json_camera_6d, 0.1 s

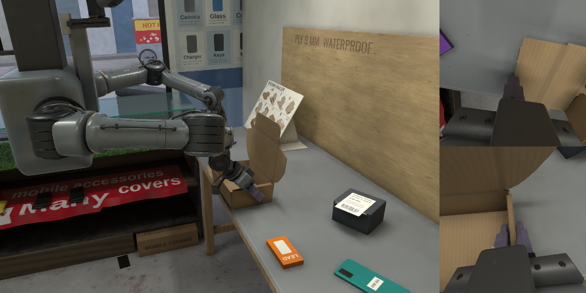R 134 173 1167, 65 65 39, 35 21 -91, 16. L -11 58 1494, 3 93 37, 33 34 -88, 0. Base. Camera 637, -3 -93 -37
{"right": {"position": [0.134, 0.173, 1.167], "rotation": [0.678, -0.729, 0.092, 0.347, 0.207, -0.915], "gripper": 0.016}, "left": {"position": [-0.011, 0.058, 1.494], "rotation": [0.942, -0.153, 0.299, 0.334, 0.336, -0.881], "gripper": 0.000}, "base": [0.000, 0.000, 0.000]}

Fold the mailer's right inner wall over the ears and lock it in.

{"right": {"position": [0.136, 0.177, 1.162], "rotation": [0.668, -0.735, 0.114, 0.343, 0.169, -0.924], "gripper": 0.009}, "left": {"position": [-0.011, 0.058, 1.494], "rotation": [0.942, -0.152, 0.299, 0.334, 0.336, -0.881], "gripper": 0.000}, "base": [0.000, 0.000, 0.000]}
